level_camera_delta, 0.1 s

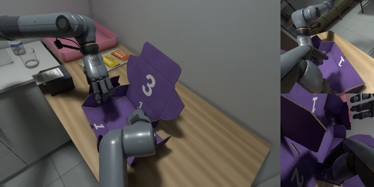R 54 500 323, 49 82 30, -52 0 85, 0, tips 17 39 123, 24 54 124, 6 53 124, -13 53 120. L -138 418 427, -3 100 -2, -56 0 83, 96, tips 17 10 123, 29 -105 124, 6 -103 124, -18 -104 121. Base. Camera 551, 5 70 71, 100 -8 0

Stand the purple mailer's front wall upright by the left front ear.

R501505500499500500500t504514495i500494498m500494497r500498499 L496531505496499499480t499489501i499512501m500512500r501511500
